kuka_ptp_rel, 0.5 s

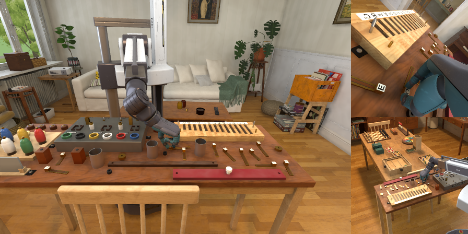R joints 9 75 84 40 -76 -97, 614 34 20, 1 3 -100, 21 98 3, 0, tips 15 37 121, 16 62 122, 7 33 80, -8 30 72, -16 31 63. Torso joints 706. Base. Camera 1156 -145 426, -84 31 -44, 34 94 2

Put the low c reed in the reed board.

PTP_REL {A1 -0.97, A2 4.54, A3 -14.6, A4 -0.58, A5 -1.63, A6 5.35}
SET_middle({middle_x -0.4, middle_y -1.8, middle_z -6.0})
SET_ring({ring_x 0.3, ring_y -0.8, ring_z -6.1})
SET_little({little_x -0.6, little_y 0.9, little_z -4.4})
